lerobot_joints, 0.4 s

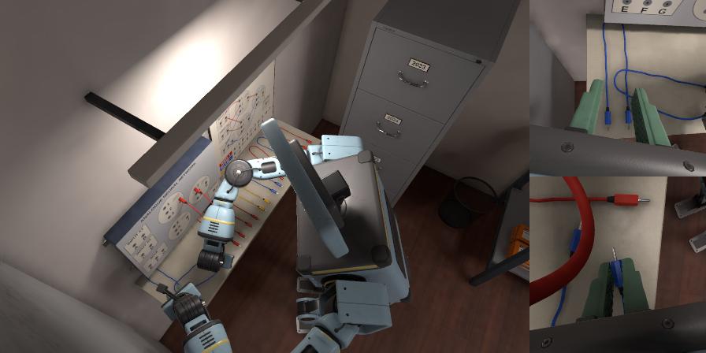R joints 119 -7 -118 74 -80 87 3, 458 -2 41, -9 -39 -92, -97 25 -1, 11. L joints 125 51 -105 106 -98 43 -164, 591 177 178, 45 -41 -79, -68 -73 -1, 32. Torso joints 400. Base. Camera 290 449 1346, 1 -54 -84, -100 -3 1
{"right_j1.pos": 118.7, "right_j2.pos": -6.8, "right_j3.pos": -118.1, "right_j4.pos": 74.3, "right_j5.pos": -79.5, "right_j6.pos": 86.8, "right_j7.pos": 2.7, "right_grip.pos": 10, "left_j1.pos": 125.0, "left_j2.pos": 50.9, "left_j3.pos": -105.0, "left_j4.pos": 106.2, "left_j5.pos": -98.3, "left_j6.pos": 43.3, "left_j7.pos": -163.7, "left_grip.pos": 29, "t1.pos": 400.0, "forward.pos": 0.0, "left.pos": 0.0, "turn_left.pos": 0.0}

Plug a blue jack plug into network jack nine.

{"right_j1.pos": 121.8, "right_j2.pos": -4.0, "right_j3.pos": -114.6, "right_j4.pos": 87.7, "right_j5.pos": -80.2, "right_j6.pos": 82.2, "right_j7.pos": 12.2, "right_grip.pos": 0, "left_j1.pos": 122.5, "left_j2.pos": 43.7, "left_j3.pos": -106.8, "left_j4.pos": 107.3, "left_j5.pos": -101.4, "left_j6.pos": 42.4, "left_j7.pos": -161.7, "left_grip.pos": 29, "t1.pos": 400.5, "forward.pos": 0.0, "left.pos": 0.0, "turn_left.pos": 0.0}
